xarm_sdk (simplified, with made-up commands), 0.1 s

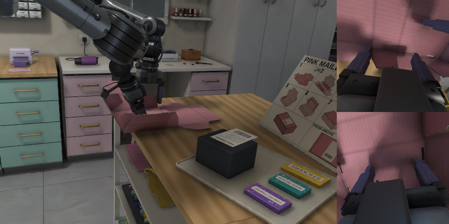R 463 -32 879, 35 1 -94, 2 -100 0, 93. L 528 102 900, -7 -9 -99, -100 -4 7, 94. Base. Camera 162 -1034 1276, 35 87 -33, 93 -36 6
right.set_servo_cartesian([463.5, -31.6, 878.7, 180.0, -20.4, 0.9])
right.set_gripper_position(843)
left.set_servo_cartesian([528.2, 102.0, 899.6, 176.1, -4.9, -87.6])
left.set_gripper_position(850)
base.move(0.0, 0.0, 0.0)

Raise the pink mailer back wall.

right.set_servo_cartesian([459.6, -31.9, 868.0, 179.9, -20.1, 1.2])
right.set_gripper_position(846)
left.set_servo_cartesian([514.5, 103.1, 903.9, 177.0, -4.9, -87.6])
base.move(0.0, 0.1, 0.0)
